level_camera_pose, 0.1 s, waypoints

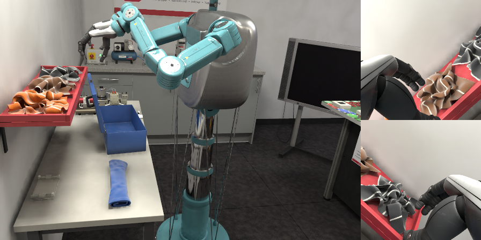R -383 246 1503, -29 95 -8, -92 -30 -26, 40, tips 15 19 124, 21 74 125, 4 74 125. L -333 247 1247, -31 95 -3, 94 31 10, 59, tips 15 -10 124, 21 -84 125, 4 -84 125. Base. Camera 768, 2 37 93, 100 -6 0
R404562626471595492408470474040t500500500i500500500m500500500 L417562562469595497594531510059t500500500i500500500m500500500 B500500500

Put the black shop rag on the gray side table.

R404562627471595491408470473040 L417562563468595496594532510059 B511532500
